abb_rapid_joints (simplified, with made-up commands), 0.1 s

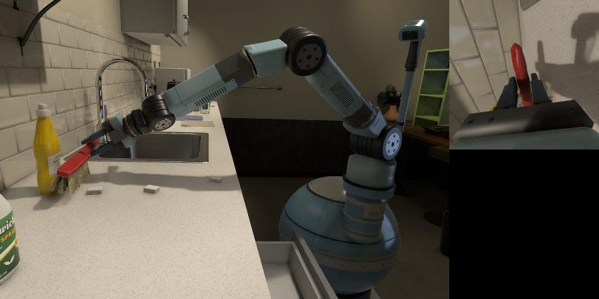R joints 62 50 -27 76 -33 -4 -40, 346 -965 90, 3 -89 -46, -10 46 -88, 30. Camera 1209 -625 314, -97 6 -25, 5 100 3
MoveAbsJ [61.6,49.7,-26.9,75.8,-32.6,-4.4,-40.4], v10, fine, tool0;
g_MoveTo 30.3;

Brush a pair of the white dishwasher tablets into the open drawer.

MoveAbsJ [59.5,50.7,-29.9,78.0,-30.7,-7.0,-39.8], v150, fine, tool0;
g_MoveTo 0.0;
